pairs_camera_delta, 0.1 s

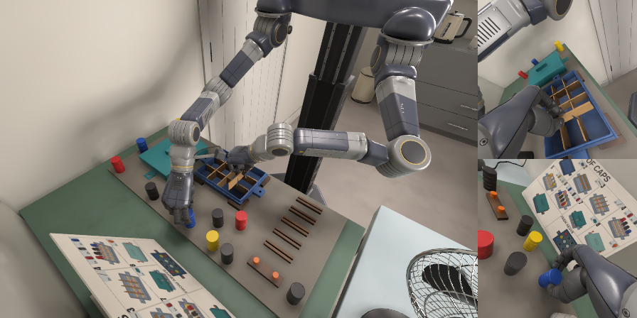R -149 158 668, -2 71 70, -14 69 -71, 33, tips 15 23 124, 24 70 125, 6 70 125, -10 40 66, -22 39 60. L 9 40 770, -3 69 72, 84 41 -35, 0, tips 14 -38 124, 24 -49 125, 5 -51 125, -10 -43 56, -21 -40 53. Base. Camera 656, 2 -72 -70

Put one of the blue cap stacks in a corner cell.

R: position x=+0 y=+1 z=+3 rotation rx=+0.0 ry=+0.0 rz=+0.3 grip=-16 thumb thumb_x=+1 thumb_y=+13 thumb_z=-3 index index_x=-1 index_y=-7 index_z=-2 middle middle_x=+0 middle_y=-6 middle_z=-2 ring ring_x=+0 ring_y=+0 ring_z=-3 little little_x=+1 little_y=+0 little_z=-3 | L: position x=-1 y=+7 z=+7 rotation rx=+0.1 ry=-0.3 rz=-0.4 thumb thumb_x=+5 thumb_y=-21 thumb_z=-9 index index_x=-2 index_y=+5 index_z=-2 middle middle_x=+0 middle_y=+10 middle_z=-6 ring ring_x=+0 ring_y=+0 ring_z=+0 little little_x=+1 little_y=+0 little_z=+0 | base forward=+0 left=+0 turn_left=+0.0
